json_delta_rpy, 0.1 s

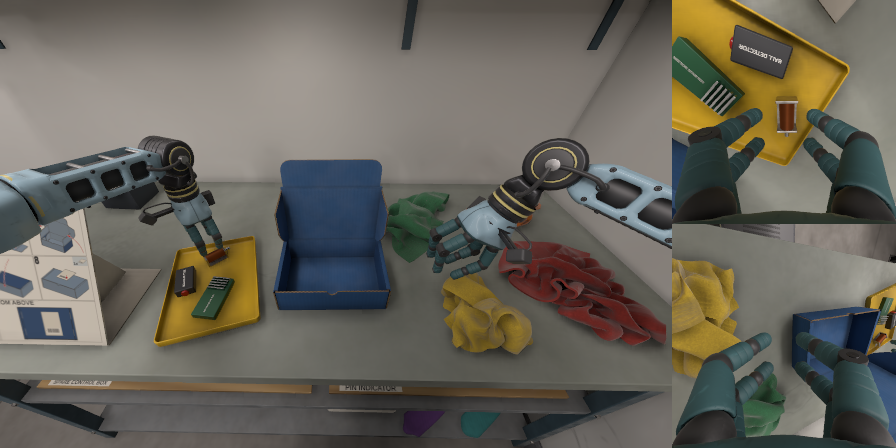R 451 -203 966, -1 43 -90, -1 90 43, 24, tips 18 -20 131, 19 20 131, -19 20 131, -19 -20 131. L 578 316 897, 0 0 -100, 76 65 0, 45, tips 18 31 131, 19 -30 131, -19 -30 131, -19 31 131. Base. Camera 139 0 1329, 76 0 -65, 0 -100 0

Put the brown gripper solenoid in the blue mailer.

{"left": {"position": {"x": -0.2, "y": 0.4, "z": -0.2}, "grip": 0.41}}
